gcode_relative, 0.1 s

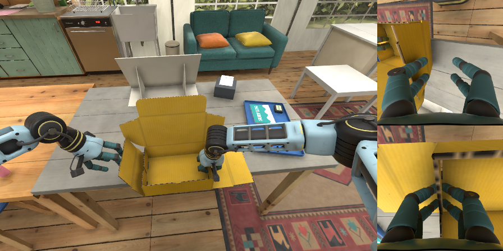R 466 -119 801, 18 0 -98, 1 100 0, 0, tips 18 -5 130, 19 8 130, -19 8 131, -19 -7 130. L 460 219 902, 10 -39 -91, 0 92 -39, 45, tips 19 30 131, 19 -31 131, -19 -30 131, -19 30 131. Base. Head -6 46. Camera 132 -6 1390, 69 -7 -72, -10 -99 0

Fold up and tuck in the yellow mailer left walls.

T1 G91 G1 X0.0 Y0.0 Z0.0 A0.0 B0.1 C0.1 S0.0
T2 G91 G1 X-0.3 Y-18.9 Z2.6 A0.0 B0.0 C0.0 S45.1
